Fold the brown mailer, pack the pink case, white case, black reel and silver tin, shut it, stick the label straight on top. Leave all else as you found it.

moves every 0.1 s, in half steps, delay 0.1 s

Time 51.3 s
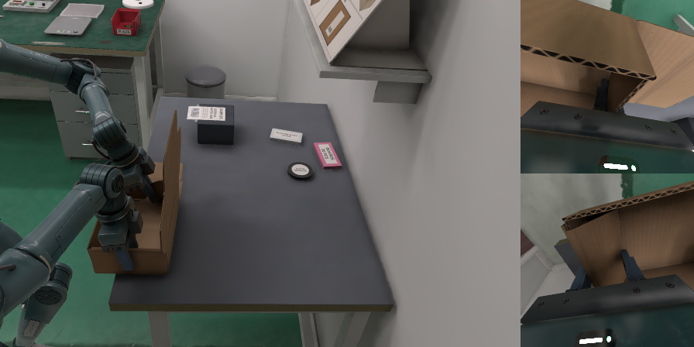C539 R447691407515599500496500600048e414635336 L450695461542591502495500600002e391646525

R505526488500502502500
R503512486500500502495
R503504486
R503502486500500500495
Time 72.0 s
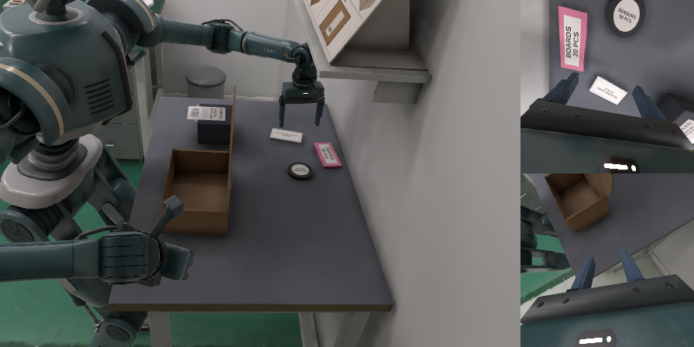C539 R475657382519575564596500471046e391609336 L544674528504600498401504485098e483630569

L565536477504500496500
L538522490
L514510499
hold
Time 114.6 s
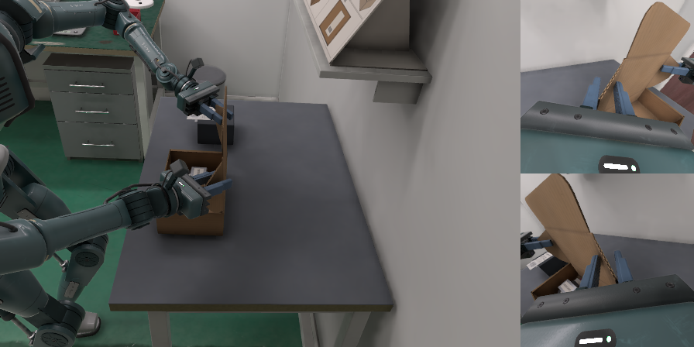C539 R494653434572516567568500427027e412615343 L492652495577517438437500422025e400620580

R494502510500542500497 L496500490500458500497e547456470
R494504510498546500500 L495502488502456502500
R496504506498536502500e540486542 L498502492502464502500
R504502498500500500500 L504500504500500500500
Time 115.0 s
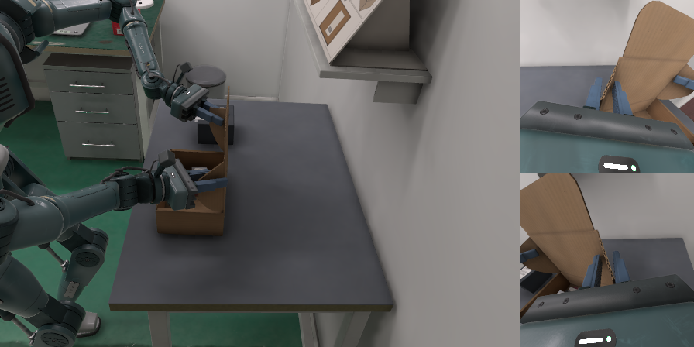C539 R493653435588517543544500410021e419609349 L491652493591517462462500408020e408612575

R509498488500468500500 L507500516500532500500
R507500484500470500500e460524460 L505502518502530502500
Re471542473 L502502508502512502503
Re477546481
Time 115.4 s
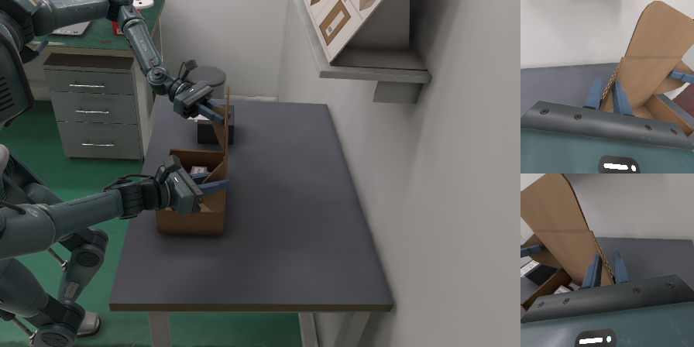C539 R494654433582517555556500417021e416610346 L492652495585518450449500414020e405613578

Re481544489
Re482544491 L500500502500500500497
Re482540491
Re484538495 L502500502500498500496
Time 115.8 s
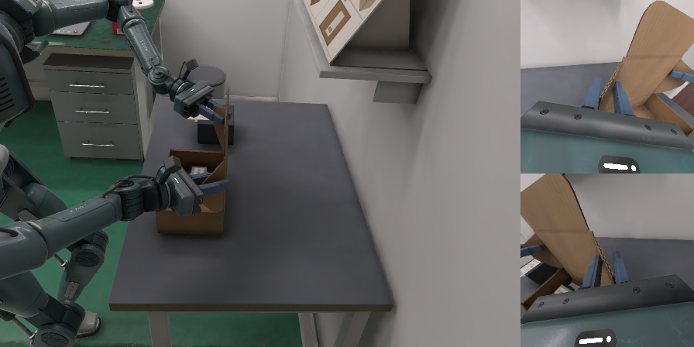C539 R494654433581517555556500417021e412619343 L492652495585518450449500414020e404613578

R502500496500502500515e484538497 L502500504500498500515
R500500494500498500500e484528495 L502500506500502500500
R500500492500492500500e486514493 L498500506500508500500
R498498494500488500500 L496498506500510500500
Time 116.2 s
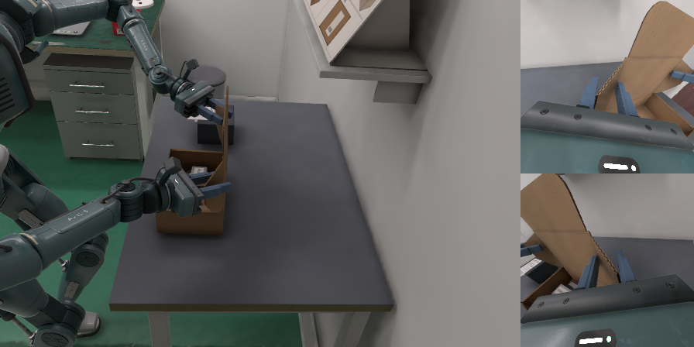C539 R494654432581517556557500418036e409626342 L492652496584518449448500415035e404613578

R498498494500488500500 L496500506498512500500
R498498492500488500500 L496500506498512500500
R498500492500488500500 L496500506500512500500
R498500492502488500500 L496498506500514498500
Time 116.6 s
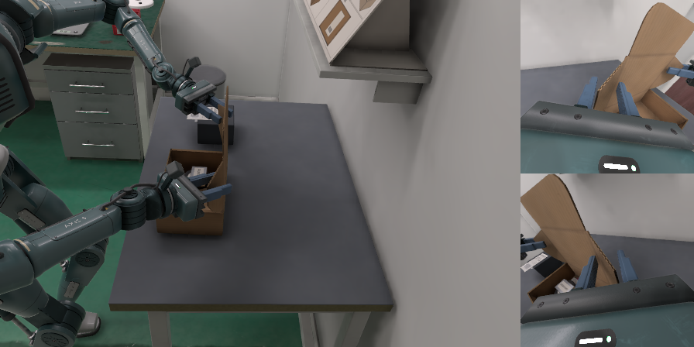C539 R494654431575518563564500423036e406626340 L491652498579517442441499419035e400616581

R496500492500488500500 L496500504500514500500
R498500492500488500500 L496498498500514500500
R498498492500488498500 L496496502500512498500
R496500490500486500500 L496502510500512500500
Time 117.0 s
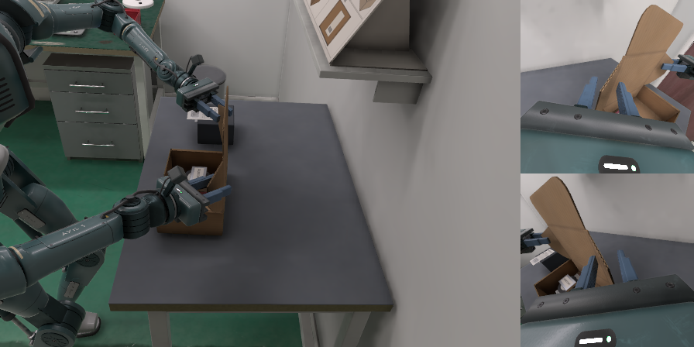C539 R493653429570518569570500429036e404628339 L491652498574517435434500425035e396623582

R495498486500486500500 L497502518500514500500e461598484
R493500484500484500500 L493500524500514500500e463586480
R493502482500484500500 L493498524500514500500e473556483
R491500482500484500500 L491498522500514500500
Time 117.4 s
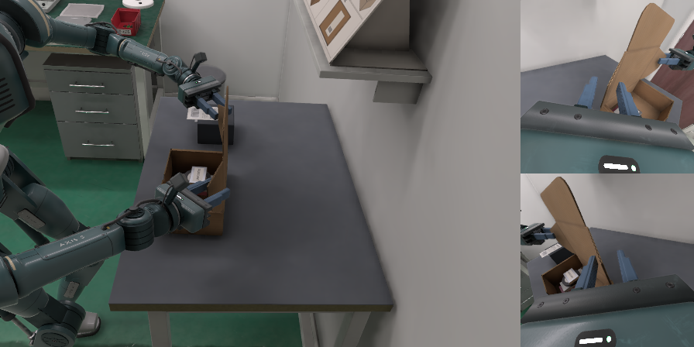C539 R492654426561518577578500438036e401631338 L489653502566518427426500433035e388641579

R493500482500484500500 L493496518500516498500
R493500482502484500500e490518500 L491500516498516498500
R493498476502482498497 L491498522498518500497
R494500462500480498500 L492498536500522500500
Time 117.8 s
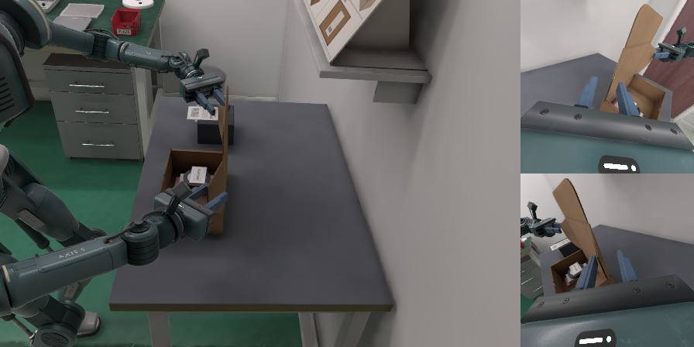C539 R490654423553518583584500446036e399633338 L488652506559518421420500440035e386646577

R514498457500476498497 L514498543500524500497
R548500466500474500500 L548500538500526500497
R554500503500474500497 L554500499500526500497
R529500557500476500500 L529500447500524500497
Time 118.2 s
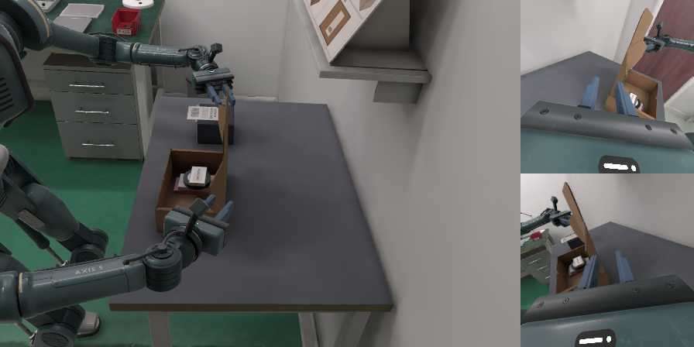C539 R494654415539517591592500461031e403636341 L491652514544517412411500455029e393648573

R496500576500476500504 L500502424500524500504
R481498561500470500500 L485500439500530500500
R480500543500468500516 L484502457502532500515
R484500543500468500500 L486500457502532500500
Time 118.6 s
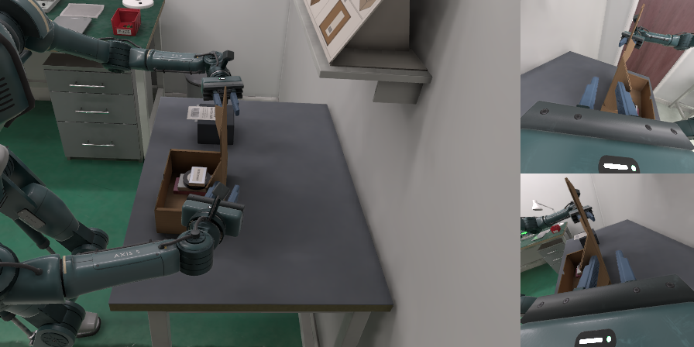C539 R495653428517517597598500483036e414637351 L493652501523517404403500477036e405648564

R486500551500472500510 L490498450500528500509
R491500559500478500500 L495500444500522500500
R495500560500484500497 L501500440500514500496
R501500558 L503502444
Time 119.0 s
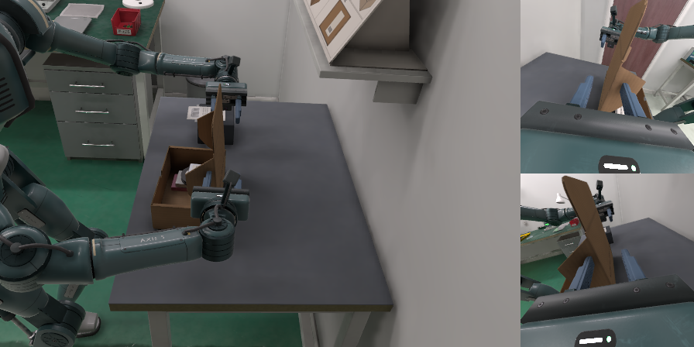C539 R493654436500517599600500500050e422637361 L491652493506517402400500494049e413645556

R505502552500500500497 L506502450500502500497
R506502542 L508500462500500500497
R507502530498502500497 L513500473500498500497
R513500517 L515500485500498500497
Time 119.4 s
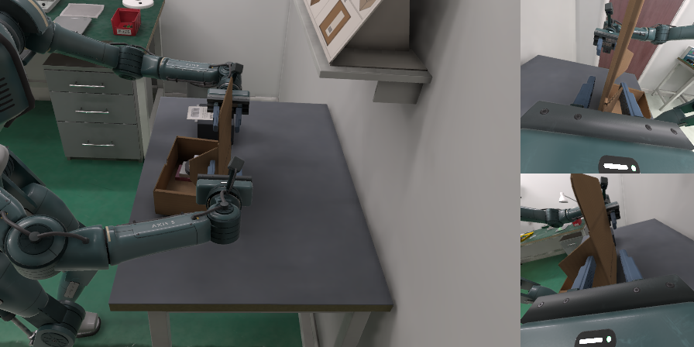C539 R494654446496517598600501504041e425637367 L493652482503517402400500497041e417645550

R513502511500502498497 L511502487500500500497
R508502510 L505502488502500500497
R504502510500502500497 L499502488502500500497
L498502490502500500497
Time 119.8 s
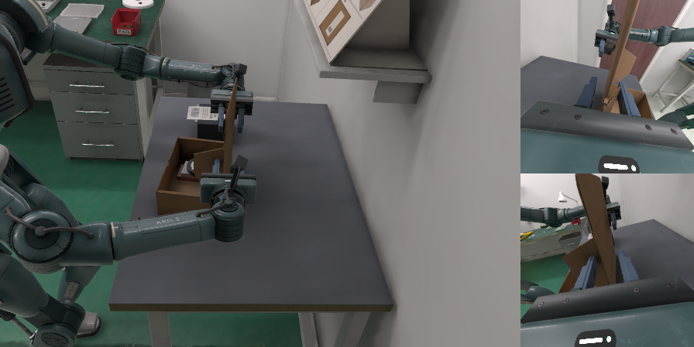C539 R495653447496517598600500504036e427637370 L495652482503517401400499496035e419644548

R502502510500502500497 L498502490502502498497
L497502488502502498497
R500502510500502500497 L499502488502500500497
L497502488502500500497
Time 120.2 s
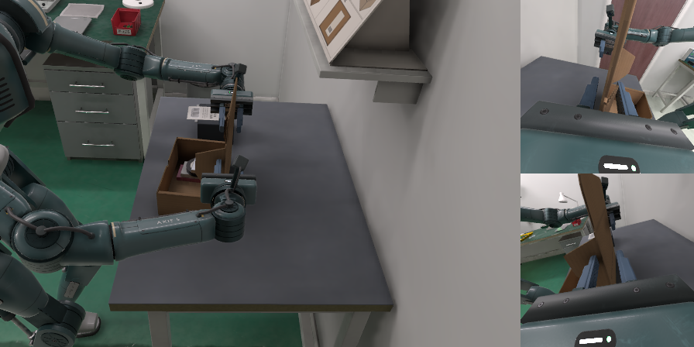C539 R495653447496517598600500504030e427637370 L495652482503516401400500497029e419644548

R500502510498502500497 L497502488504502500497
L497502488504502500497
R500502510500502500497 L499502488502500498497
L497502488502500498497
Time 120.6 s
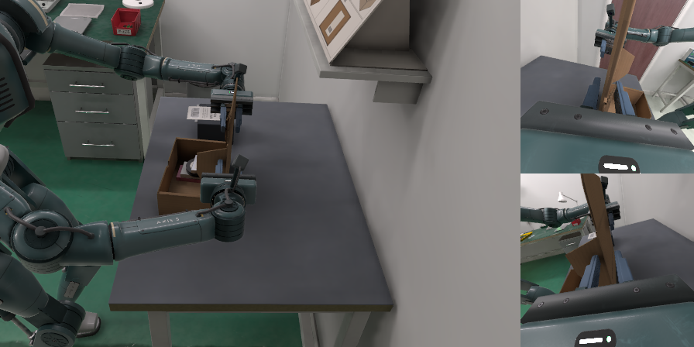C539 R495653447496517598600500504024e427637370 L495652482503517401400499496024e419644548

R500502510500500500497 L497502488502502500497
L497502488502502500497
R500502510498502498497 L499502488502502500497
L497502488504502500497
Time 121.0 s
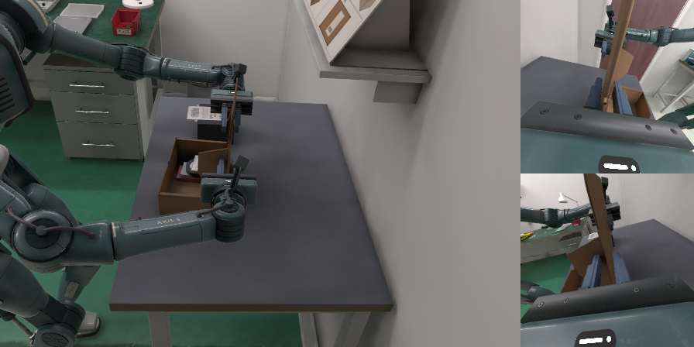C539 R495653447496517598600500504019e427637370 L495652482504516401400499496018e419644548

R500502510500500500497 L497502488504500500497
L497502488502500500497
R500502510500500500497 L497504488502502500497
hold
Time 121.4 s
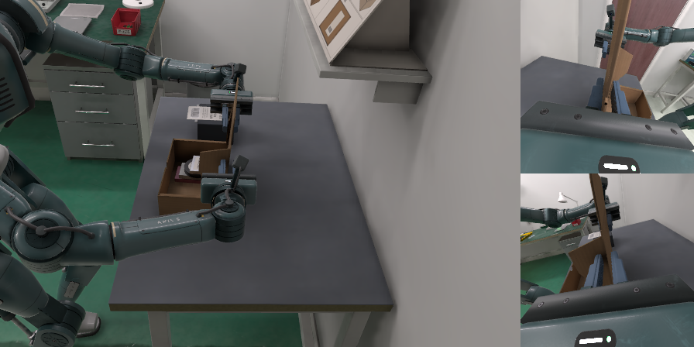C539 R496653447496517598600500504013e427637370 L495652482504516401400500496014e419645548

R500502510500502500497 L499502488504502500497
L499504488504500500497
R498502510498500500497 L499504488502500500497
L499504488502500498497
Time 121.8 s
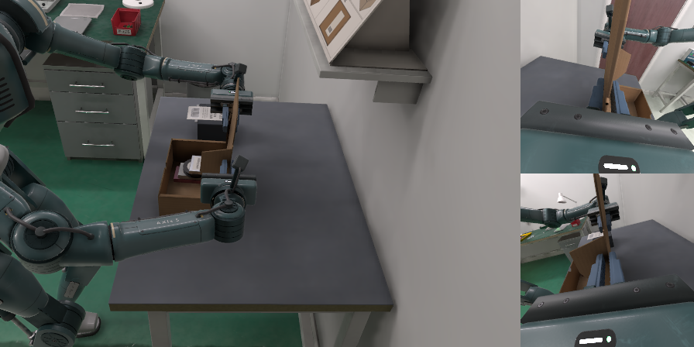C539 R496653447497517599600500503007e427637370 L495652482503516401400499497013e419644548

R499502512500500500500 L499502488504500498497
L499502488504500498497
L499502488504500500497
hold
L499502488504500498497
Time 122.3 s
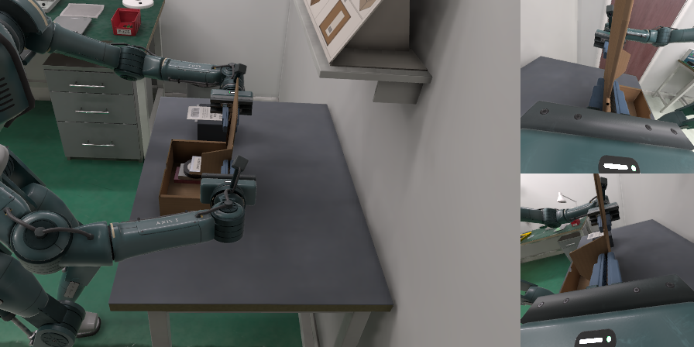C539 R496653447497517598600500503004e427637370 L495652482503516401400499497013e419644548

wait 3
R492502510500500500520
R489502515500500500518
R491502530
R495502552e511496517 L503502488502498500497
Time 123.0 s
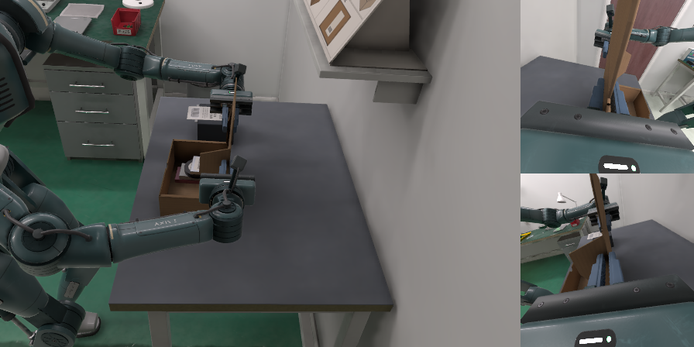C539 R495653447498517599600500502013e426637369 L494652482502517401400499498012e419644548

R493500568e515496527
R495500570498498500497
R504500538 L502502492502498498497
R509500514500502500497 L500502500502498498504
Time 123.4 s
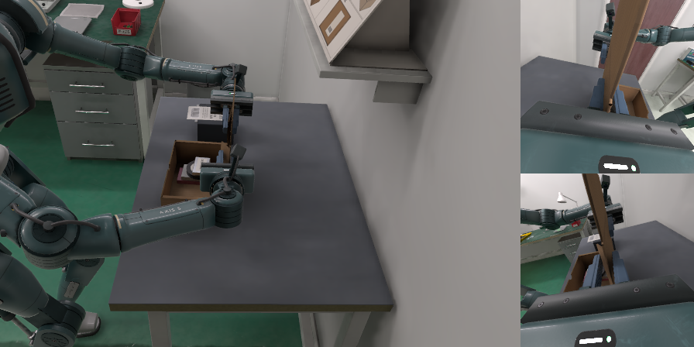C539 R494654456496517598600500504019e428637373 L495652481502517401400499498012e419644547

L500502500502498500500
R504502502500500500497
hold
R500500500500500500497
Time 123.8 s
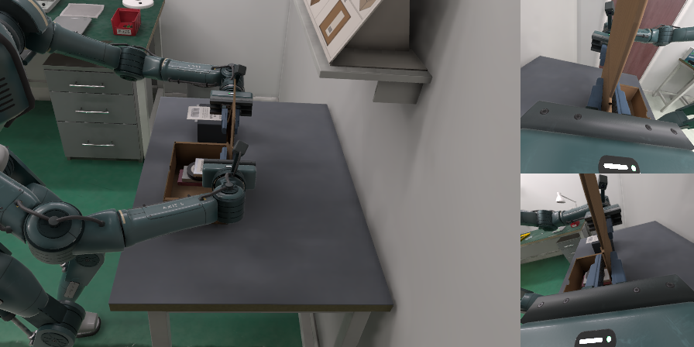C539 R496654459497517598600500503014e429637375 L495652481503517402400500497016e419644547

hold
R500500500500502500497
hold
hold
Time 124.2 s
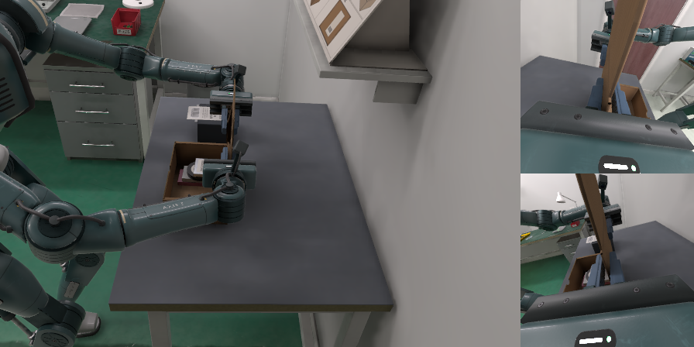C539 R496654459497517598600500503010e429637375 L495652481503517402400500497016e419644548

R502500500500500500500
L500500508
L502500542
L502500576500500500497
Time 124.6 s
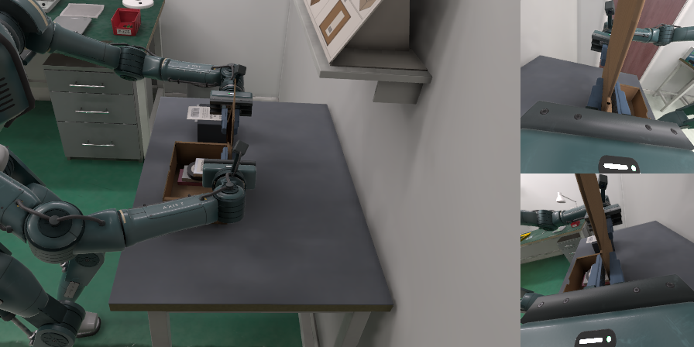C539 R496654459497517598600500503010e429637375 L495652481503517402400500497016e419644548

L501498564500500500497
L501498526500500500497
L500500504500500500497
hold
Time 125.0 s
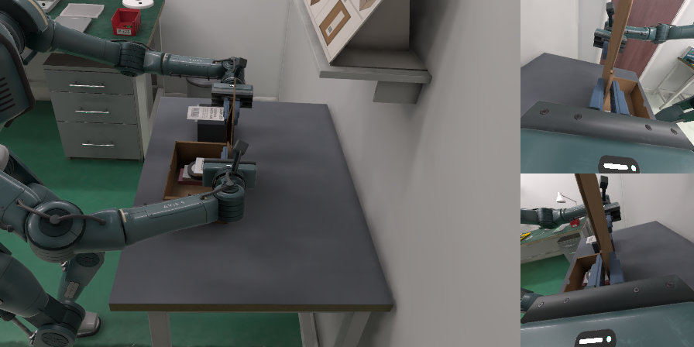C539 R496654459496517598600500504009e429637375 L495652491503518402400500497012e418643551

L498500502500500500497
hold
hold
hold
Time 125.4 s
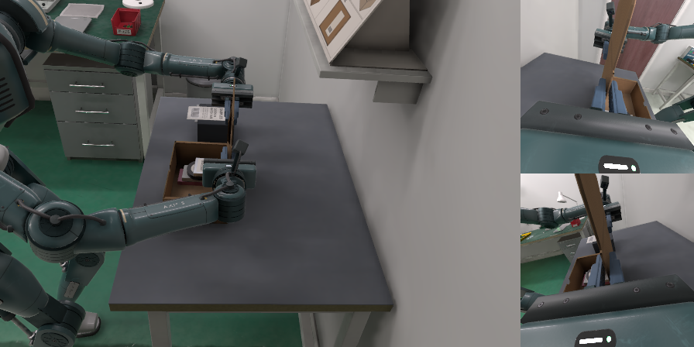C539 R495654459496517598600500504009e429637376 L495652491503518402400500497008e418643551

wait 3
R502500496500504500497 L500500502500500500506
R502500496500504500505
hold
R502500498 L500500500500500500497
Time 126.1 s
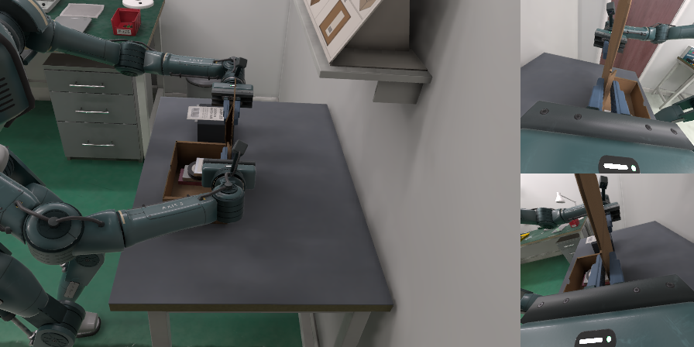C539 R495654459497517598600500503009e429637375 L495652491503518402400500497014e418643551

hold
hold
L496500500500500500517
L488500503
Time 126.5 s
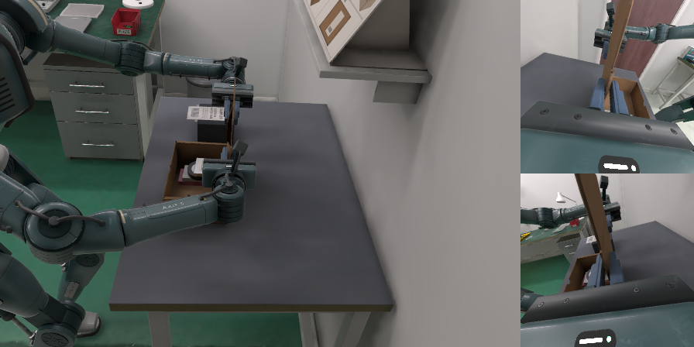C539 R495654459497517598600500503009e429637375 L495652491503518402400500497011e418642551

L485500511500500500534
L489500523
R500500500500500500500 L493500530500500500520
L494500538
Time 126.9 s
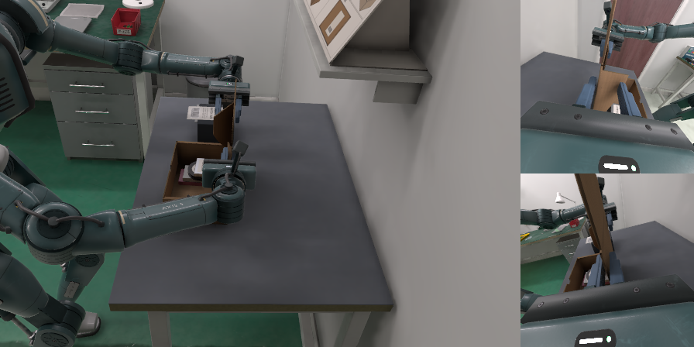C539 R496654459497517598600500503009e429637375 L492652494503518402400500497039e416643553

L494496548
L497486560500500500496
R490502500500500490500 L485466563510500500500
R474502499501500472500 L462444552528500501500
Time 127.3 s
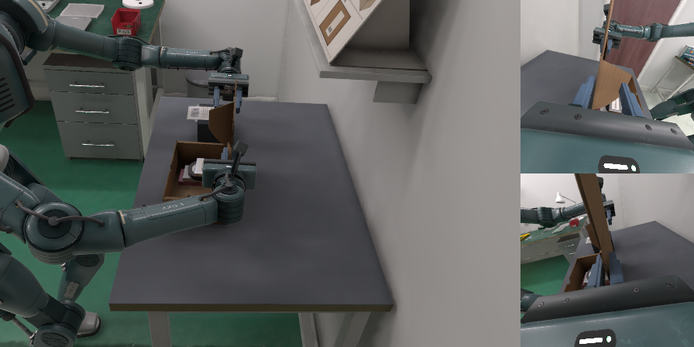C539 R496654459497517598600499503009e429637375 L491650506503518402400499497046e415642557

R458506498502500454500 L440428535542500500460
R450512498501500444500 L429428521546500502460
R450518498501500438500 L428440493546502502463
R452524496503500438500 L430460459548502502500
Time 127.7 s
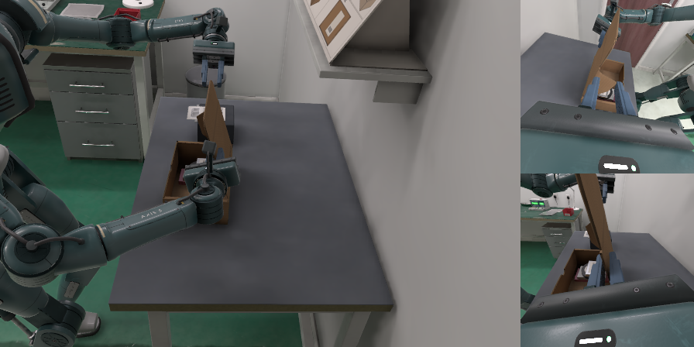C539 R487655459503517599594466503009e423641367 L479636512503546411400500496023e406632571

R454530496503500440500 L436482429548502502500
R458532498503500442500 L448502412546500500500
R466532498504500450500 L459518406546500500500
R474528497504500458500 L467528405546500502500
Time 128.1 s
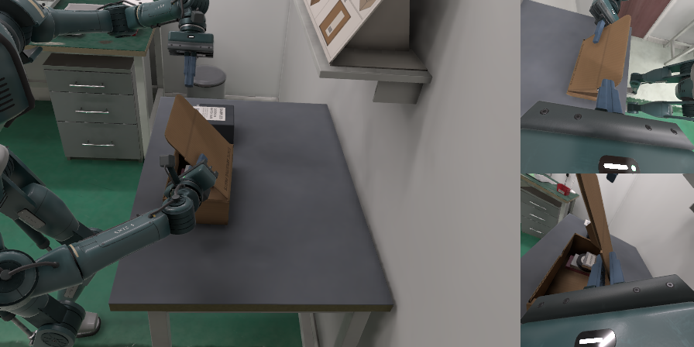C539 R477661458510513599570429502009e413650360 L466633497502574432400500497000e407624574

R484520499503500472500 L473536405546500502500
R492510500 L479544407546500502500
L486546417542500502500
L493542434534500500500
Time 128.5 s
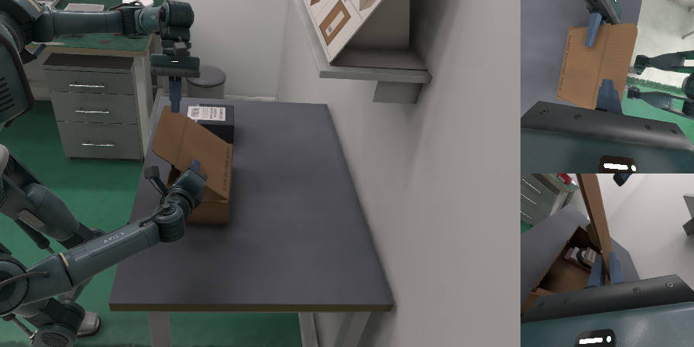C539 R475665458512511599557418502009e408655360 L461641477501592461400500497000e421619560

L488542457524500499500
L473550479
L464554496502500496500
L464554500500500490500
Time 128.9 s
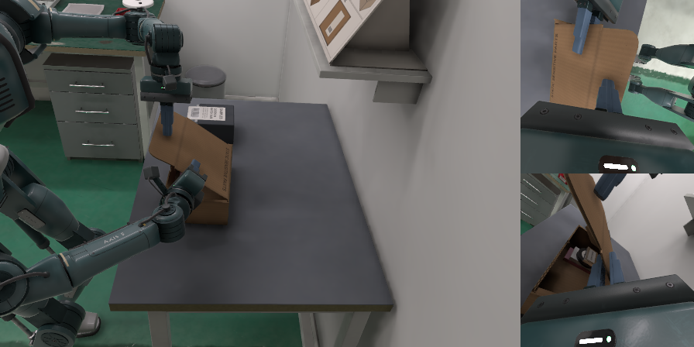C539 R474665458511511599557418503009e408655360 L457651469502597474400501497000e428618548

L472552499499502484500
R510492498504504504500 L484552501501502482500
R510492498 L500550502501500478500
R508492498504504502500 L512550503501500476500
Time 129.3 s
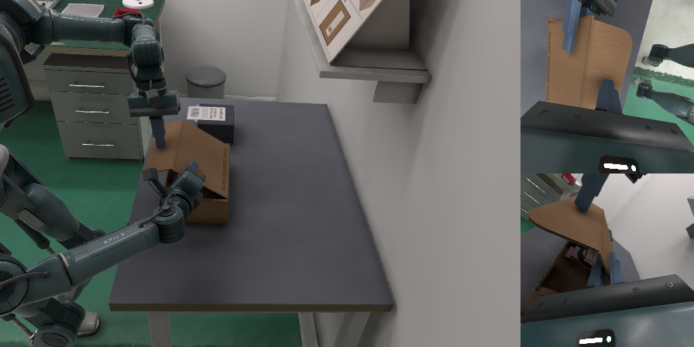C539 R473666459510512599556417504010e408656360 L454659469513596474401513497000e425623553

R506492498504504500500 L520546505501500476500
R504494498504504496500 L524540507501500476500
R500498500504502494500 L526530507501500476500
R496498500 L526520507501500478500
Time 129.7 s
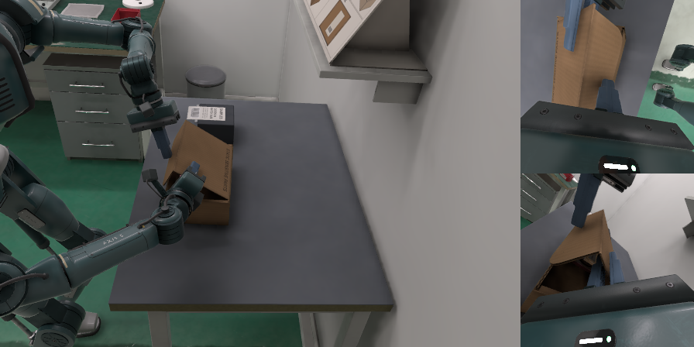C539 R474666458512511599554416503009e407656360 L458667469531592475405532497000e422627555

R494502500504498494500 L520516507501500482500
R490508500505498486500e490510502 L510520506501500488500
R488512501505498482500e486514505 L502524506
R488514501503498482500 L496522504
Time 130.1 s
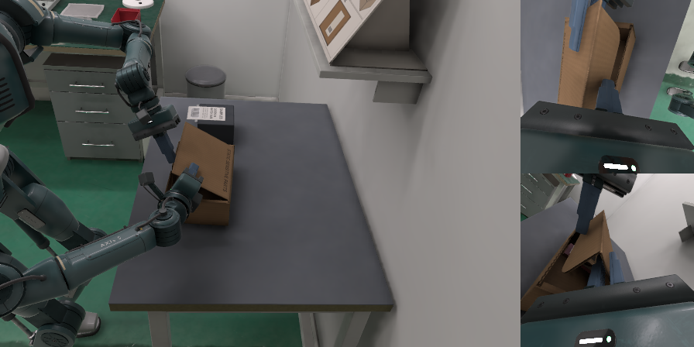C539 R474667458514510599548412502009e406657360 L461670470543587475410544498000e421629556

R488514501503496482500 L492522504500498504500
R488516501505496482500 L490522504500498508500
R490514500505498486500 L492518504
R494506498504498494500 L498510502500500504500
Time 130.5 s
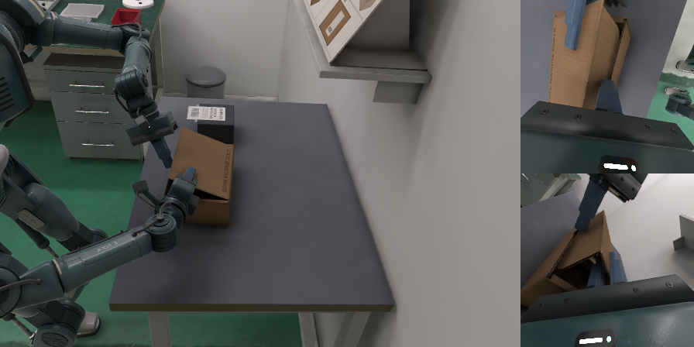C539 R472671458515507599534406502009e403660361 L458675470541588475409541498000e420631557

hold
R496500500
hold
L496496504
L482486505
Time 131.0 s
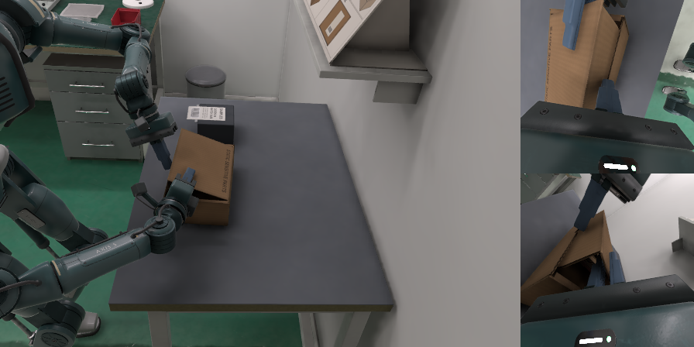C539 R472671458515507599533405502009e402661362 L458676470539588475408540498000e420631557

L476466503e504480504
L480444501e508468506
L494432504504500510500
L511428515515500525500
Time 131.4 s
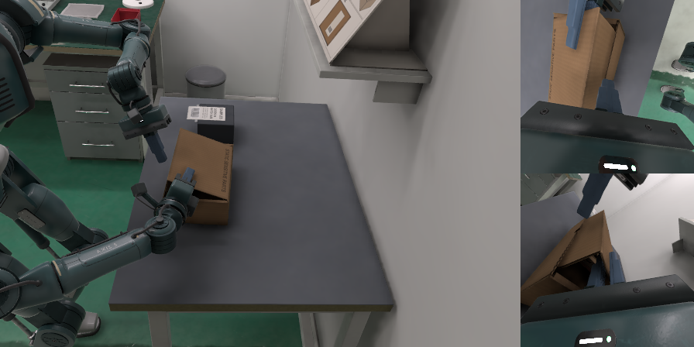C539 R471671458514507599533406502009e402661362 L454669470540588475409540498000e420628558

L541446512515502529500
L576478498509502518500
L580514492
L550540494
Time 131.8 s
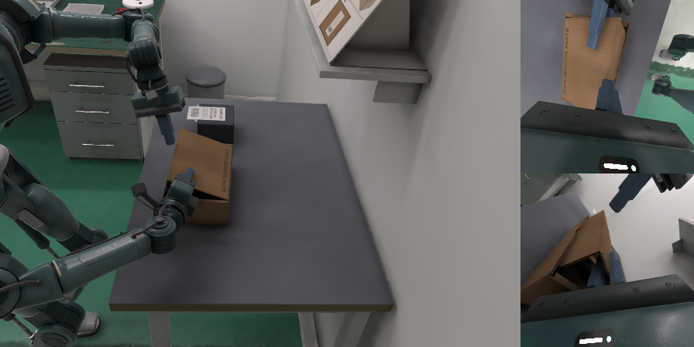C539 R471671458514507599533406502009e402661362 L460658472526595482403526501000e426619552

R500500500504500500510 L518544499
R500498500502500500509 L504528500
R500496492502500500516 L502512500
R497496480
